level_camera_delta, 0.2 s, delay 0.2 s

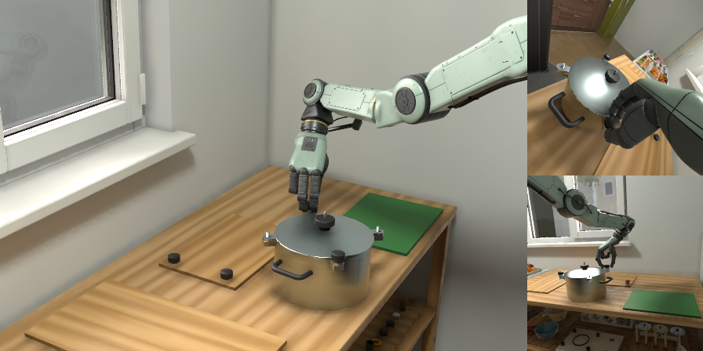R 133 724 1639, 0 100 0, -30 0 -95, 32, tips 19 31 149, 31 81 150, 8 82 150, -13 49 79. Base. Camera 1662, 1 37 93, 100 -2 0

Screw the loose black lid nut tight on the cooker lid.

R500500500500504500490t501506500i499496500m500495500r500500499 B500500500
